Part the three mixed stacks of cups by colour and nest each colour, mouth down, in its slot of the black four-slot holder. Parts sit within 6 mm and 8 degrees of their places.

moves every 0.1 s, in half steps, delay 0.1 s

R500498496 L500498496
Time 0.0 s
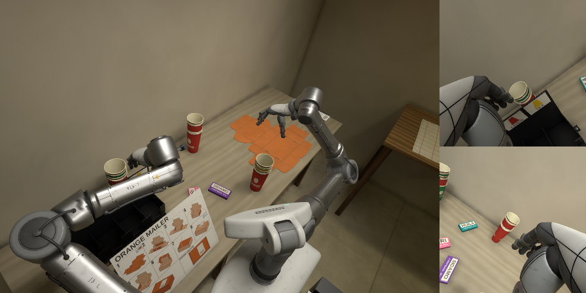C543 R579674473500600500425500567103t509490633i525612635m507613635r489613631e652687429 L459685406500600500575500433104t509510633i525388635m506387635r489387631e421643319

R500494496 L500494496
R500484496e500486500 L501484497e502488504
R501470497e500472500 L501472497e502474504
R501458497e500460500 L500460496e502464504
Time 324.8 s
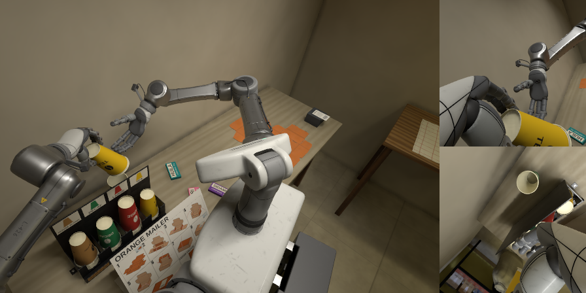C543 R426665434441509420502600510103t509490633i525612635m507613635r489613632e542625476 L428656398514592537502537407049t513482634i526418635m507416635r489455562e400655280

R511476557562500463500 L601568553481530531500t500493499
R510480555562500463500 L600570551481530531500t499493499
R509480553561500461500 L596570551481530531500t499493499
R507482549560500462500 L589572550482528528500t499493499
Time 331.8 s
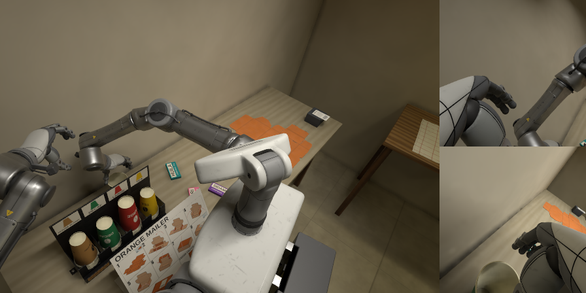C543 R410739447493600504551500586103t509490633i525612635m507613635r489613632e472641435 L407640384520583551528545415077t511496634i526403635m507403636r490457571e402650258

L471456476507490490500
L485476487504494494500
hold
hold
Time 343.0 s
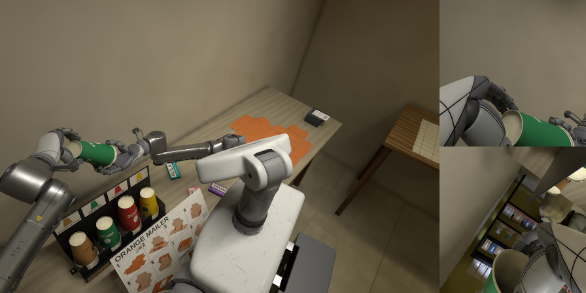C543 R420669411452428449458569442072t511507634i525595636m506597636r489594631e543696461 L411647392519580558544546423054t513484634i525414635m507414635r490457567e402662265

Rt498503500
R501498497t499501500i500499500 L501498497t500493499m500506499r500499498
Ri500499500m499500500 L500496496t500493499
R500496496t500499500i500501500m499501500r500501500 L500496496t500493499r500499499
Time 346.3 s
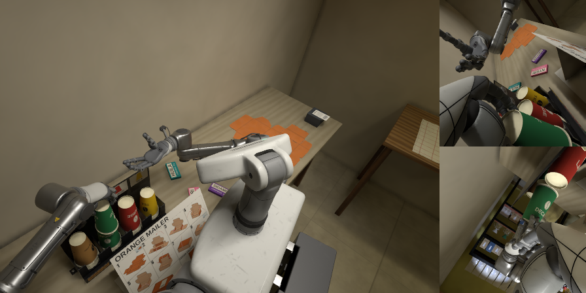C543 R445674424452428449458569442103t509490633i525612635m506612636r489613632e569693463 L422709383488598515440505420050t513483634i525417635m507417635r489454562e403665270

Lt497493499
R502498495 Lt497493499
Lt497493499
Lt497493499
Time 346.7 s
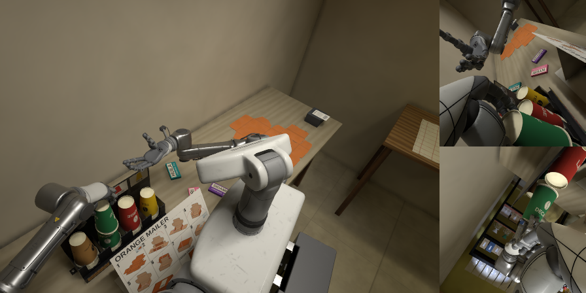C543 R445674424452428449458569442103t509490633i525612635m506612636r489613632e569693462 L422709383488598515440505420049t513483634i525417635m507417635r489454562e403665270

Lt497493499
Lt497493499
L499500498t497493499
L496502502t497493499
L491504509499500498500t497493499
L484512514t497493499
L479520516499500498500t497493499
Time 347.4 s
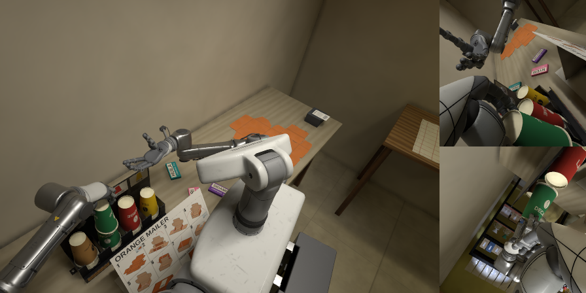C543 R445674424452428449458569442103t509490633i525612635m506612636r489613632e569693462 L420710385489598515440505420049t513483634i525417635m507417635r489454562e402665272

L485538511t497493499
L492552506t497493499
L498564501t497493499
L501568497t497493499
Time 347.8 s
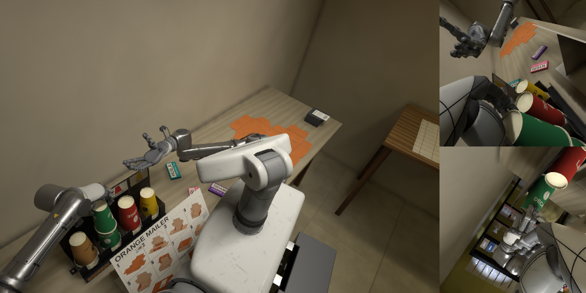C543 R445674424452428449458569442103t509490633i525612635m506612636r489613632e569693462 L417719387490598514440506420049t513483634i525417635m507417635r489454562e404671274

L502570495t497493499
L501568497t497493499
L501568497500500500500t497493499
L501566497t497492499
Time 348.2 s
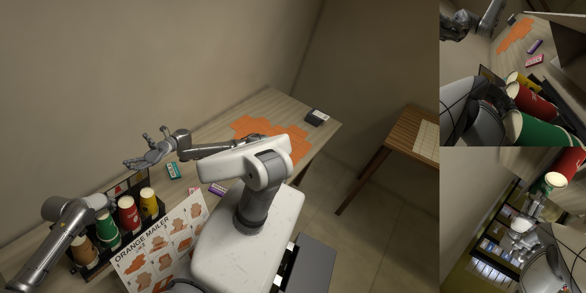C543 R445674424452428449458569442103t509490633i525612635m506612636r489613632e569693462 L417732387490598514440506420050t513483634i525417635m507417636r489454562e406677274

L501554497t497491499
L503538497t497491499
L500524496t498490499
L501516497t498489499
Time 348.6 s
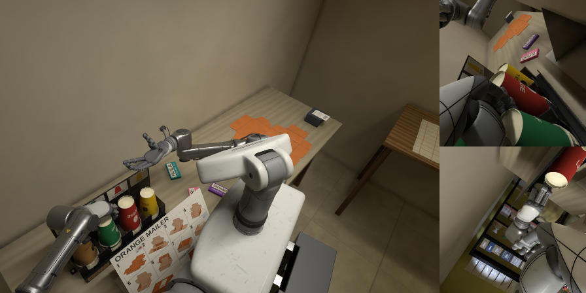C543 R445674424452428449458569442103t509490633i525612635m506612636r489613632e569693462 L417744387490598514440506420054t513486634i526415635m507415636r489454562e409683275

Lt498489499
Lt498489499
Lt498488499
Lt498488499
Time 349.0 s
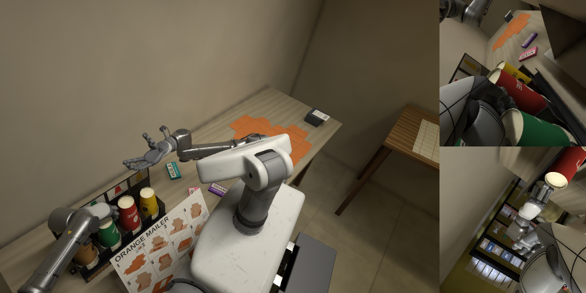C543 R445674424452428449458569442103t509490633i525612635m506612636r489613632e569693462 L417745387490598514440505420056t512487634i526415635m507415636r489454562e409684275

Lt498488499
Lt499491500i500501500m500506499
L501500497t500498500m500502500
L501502497t500500499i500499500m500499500
Lt500501500
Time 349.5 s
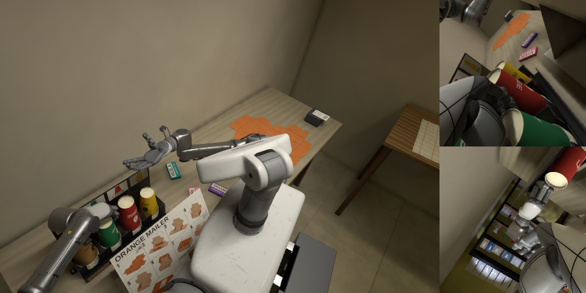C543 R445674424452428449458569442103t509490633i525612635m506612636r489613632e569693462 L417745387490598514440505420058t512488634i526415636m507414636r489454562e409684275

L501498497i500499500m500499500
L501494497i500499500m500499500
L501484497t500502500i500496500m500497500
L501464497t499506500i500492500m500492500r500501503
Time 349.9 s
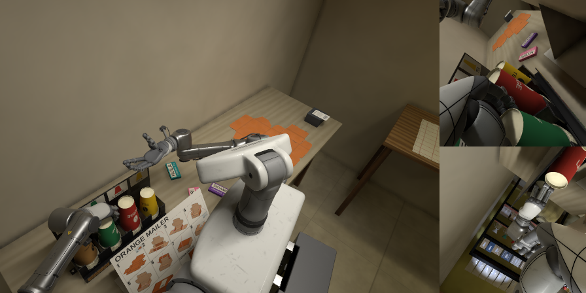C543 R445674424452428449458569442103t509490633i525612635m506612636r489613632e569693462 L417745387490598514440505420060t512490634i526413635m507412636r489454562e409684275

L503442497t499508500i500490500m500490500r500501505
L507428492t499505500m500493499r500501506e482458495
L514418487t500501500r501501505
L527408477r501501504
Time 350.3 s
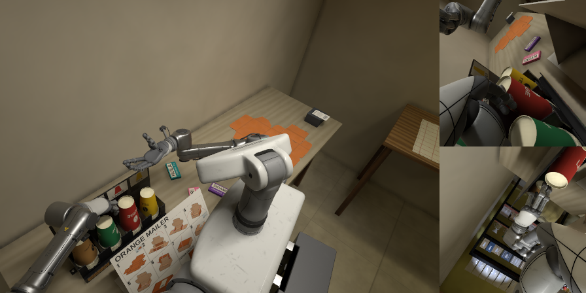C543 R445674424452428449458569442103t509490633i525612635m506612636r489613632e569693462 L418735387490598514440506420077t511496634i526403636m507403636r489455567e407679274

L538400467
L545394460
L547394459
L541412464
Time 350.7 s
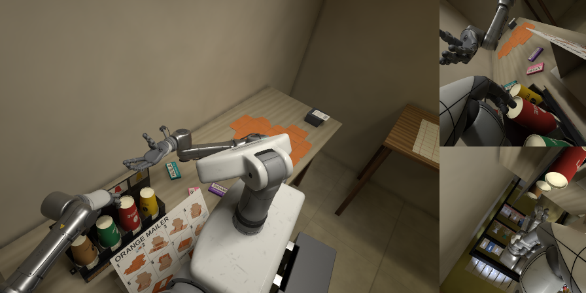C543 R445674424452428449458569442103t509490633i525612635m506612636r489613632e569693462 L424715381489598515440506420077t511496634i526402636m507402635r490456571e404668268

L529438476
L516468486
hold
hold
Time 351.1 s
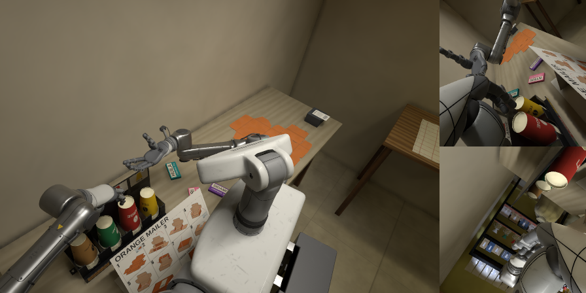C543 R445674424452428449458569442103t509490633i525612635m506612636r489613632e569693462 L430701376489598515440505420077t511496634i526402636m507402635r490456571e402661264

hold
hold
hold
hold
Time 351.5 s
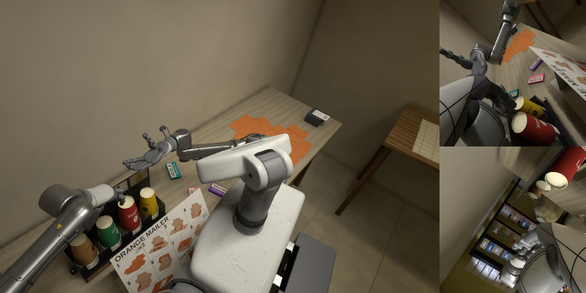C543 R445674424452428449458569442103t509490633i525612635m506612636r489613632e569693462 L430701376490598514440505420077t511496634i526402636m507402635r490456571e402661264

hold
hold
hold
hold
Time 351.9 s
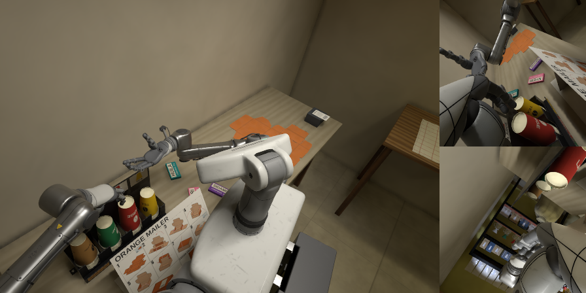C543 R445674424452428449458569442103t509490633i525612635m506612636r489613632e569693462 L430701376490598514440505420077t511496634i526402636m507402635r490456571e402661264

hold
hold
hold
hold
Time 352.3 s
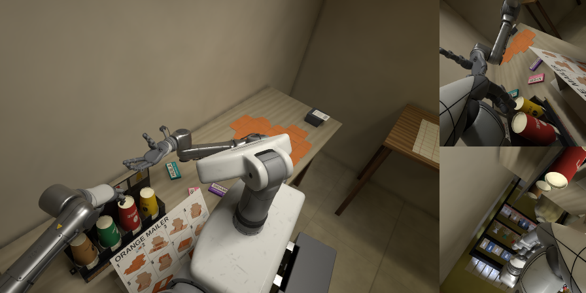C543 R445674424452428449458569442103t509490633i525612635m506612636r489613632e569693462 L430701376490598514440505420077t511496634i526402636m507402635r490456571e402661264

done
